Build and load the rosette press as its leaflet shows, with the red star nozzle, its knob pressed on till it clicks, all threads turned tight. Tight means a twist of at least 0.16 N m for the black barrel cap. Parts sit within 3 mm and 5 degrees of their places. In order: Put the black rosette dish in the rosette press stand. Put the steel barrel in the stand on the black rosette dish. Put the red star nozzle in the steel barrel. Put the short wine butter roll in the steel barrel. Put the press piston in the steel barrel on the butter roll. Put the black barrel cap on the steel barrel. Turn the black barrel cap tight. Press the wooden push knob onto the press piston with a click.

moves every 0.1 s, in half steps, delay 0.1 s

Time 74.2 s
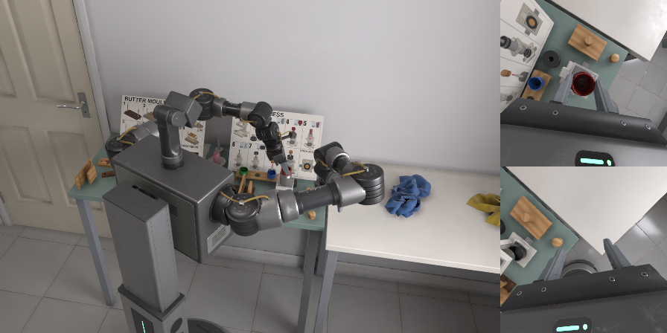C538 R586806584522595522570500429072e593722516 L545800629541591503509499400040e458730644

hold
hold
L499500502500500500513
hold
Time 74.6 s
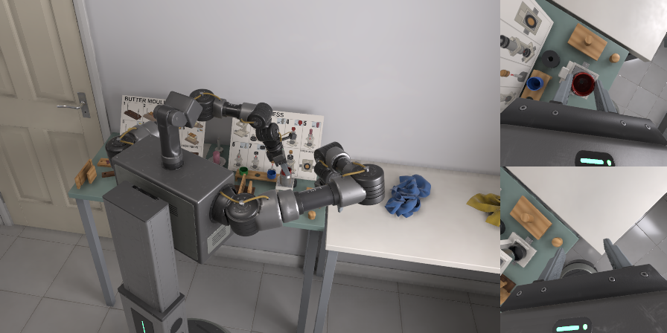C538 R587806584522595522570500429072e593722516 L545800629541591503509499400044e459730644

L500500500
hold
hold
hold
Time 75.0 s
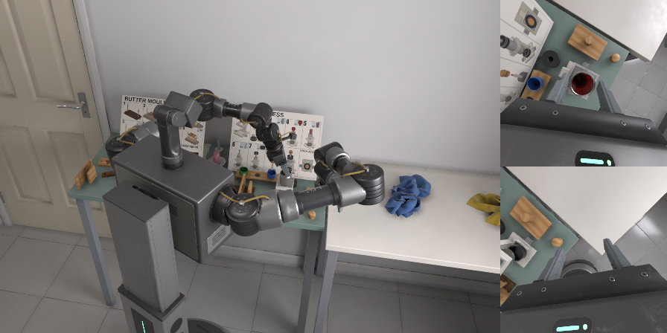C538 R587806584522595522570500429072e593722516 L545800629541591503509499400053e459730644

L498486499500500500509
L496472503500498500500
L485462513500494500500
L467464526500488500500
L443470547500478500500
